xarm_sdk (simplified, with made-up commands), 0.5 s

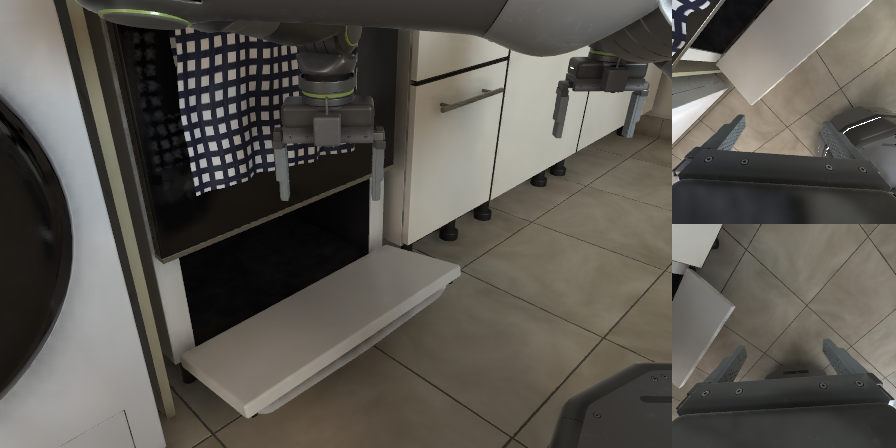R 598 35 463, 0 0 -100, 0 -100 0, 110. L 337 484 471, 0 0 -100, 0 -100 0, 110. Camera -303 452 768, 88 3 -48, 3 -100 -2
right.set_servo_cartesian([598.2, 35.5, 463.4, 180.0, 0.0, 0.0])
right.set_gripper_position(850)
left.set_servo_cartesian([337.1, 483.9, 470.9, -180.0, 0.1, 0.0])
left.set_gripper_position(850)

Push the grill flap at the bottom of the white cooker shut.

right.set_servo_cartesian([598.5, 34.9, 463.6, 180.0, 0.0, 0.0])
left.set_servo_cartesian([340.6, 475.5, 414.9, -177.4, -6.8, 6.9])
left.set_gripper_position(541)
